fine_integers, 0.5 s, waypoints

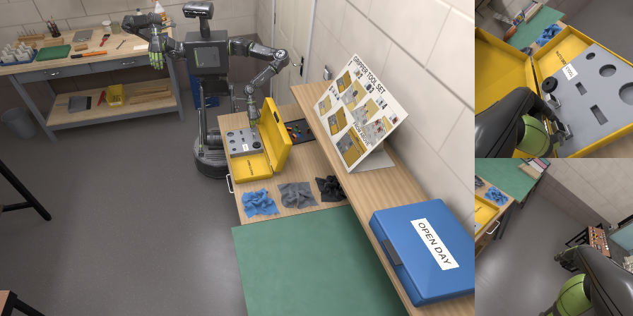R 406 -213 505, 0 0 -100, 100 0 0, 96, tips 15 -12 123, 21 106 124, 4 106 125, -13 107 122, -28 104 102. L 503 279 86, 1 0 -100, -98 -22 -1, 5, tips 16 -32 124, 16 -59 126, 7 -45 63, -10 -43 56, -22 -42 51. Base. Camera 2005 266 1397, -68 -4 -73, 0 100 -6
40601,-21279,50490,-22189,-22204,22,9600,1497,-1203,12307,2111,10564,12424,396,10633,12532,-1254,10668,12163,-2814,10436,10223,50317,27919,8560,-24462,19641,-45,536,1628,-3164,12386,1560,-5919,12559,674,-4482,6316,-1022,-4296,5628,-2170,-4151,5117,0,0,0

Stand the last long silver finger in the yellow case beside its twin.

40582,-21266,50502,-22193,-22204,3,9600,1492,-1200,12307,2113,10562,12425,393,10631,12533,-1256,10666,12164,-2816,10434,10224,50317,27919,7560,-24462,19654,-41,0,1645,-4565,11985,1761,-4419,12056,670,-4484,6309,-1057,-4250,5579,-2129,-4148,5115,7,-7,-6
